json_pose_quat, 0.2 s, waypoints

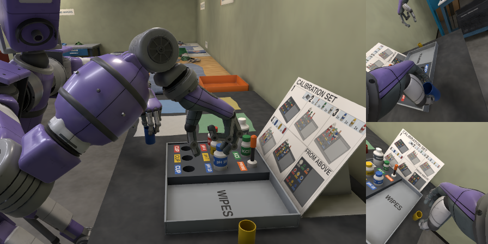R 561 -323 233, 0 0 -100, 99 17 0, 44, tips 15 17 124, 24 76 125, 6 76 125, -10 40 66. L 400 77 118, 0 0 -100, -54 84 0, 29, tips 16 -24 124, 24 -68 126, 6 -68 125, -10 -43 55. Base. Camera 493 -816 480, 3 93 -36, 100 -4 -3
{"right": {"position": [0.561, -0.323, 0.233], "rotation": [0.000, 0.644, 0.765, -0.001], "gripper": 0.044, "thumb": [0.015, 0.017, 0.124], "index": [0.024, 0.076, 0.125], "middle": [0.006, 0.076, 0.125], "ring": [-0.010, 0.040, 0.066]}, "left": {"position": [0.400, 0.077, 0.118], "rotation": [0.001, 0.281, -0.960, 0.000], "gripper": 0.029, "thumb": [0.016, -0.024, 0.124], "index": [0.024, -0.068, 0.126], "middle": [0.006, -0.068, 0.125], "ring": [-0.010, -0.043, 0.055]}, "base": [0.000, 0.000, 0.000]}

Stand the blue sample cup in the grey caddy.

{"right": {"position": [0.561, -0.324, 0.233], "gripper": 0.043, "index": [0.024, 0.075, 0.125], "middle": [0.006, 0.077, 0.125]}, "left": {"position": [0.426, 0.047, 0.119], "rotation": [0.000, 0.342, -0.940, 0.000], "gripper": 0.015, "thumb": [0.017, -0.037, 0.121], "index": [0.023, -0.061, 0.124], "middle": [0.006, -0.064, 0.124], "ring": [-0.010, -0.042, 0.056]}}
